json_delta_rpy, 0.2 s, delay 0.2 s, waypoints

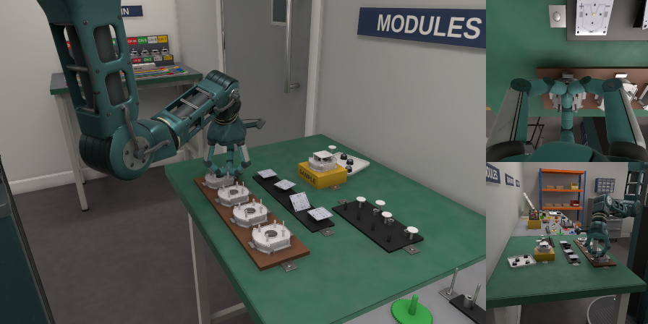R 380 147 28, 0 0 -100, -65 -76 0, 3, tips 0 -10 136, 9 5 137, -8 5 136. Base. Camera -45 -535 429, 52 75 -42, 82 -58 -2

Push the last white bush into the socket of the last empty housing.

{"arm": {"position": {"x": -1.2, "y": -1.6, "z": 20.0}, "rotation": {"roll": -0.6, "pitch": -0.5, "yaw": 0.1}, "grip": 0.09, "thumb": {"thumb_x": 0.0, "thumb_y": -5.1, "thumb_z": 0.1}, "index": {"index_x": 4.4, "index_y": 2.2, "index_z": 0.0}, "middle": {"middle_x": -4.4, "middle_y": 3.3, "middle_z": 0.0}}}
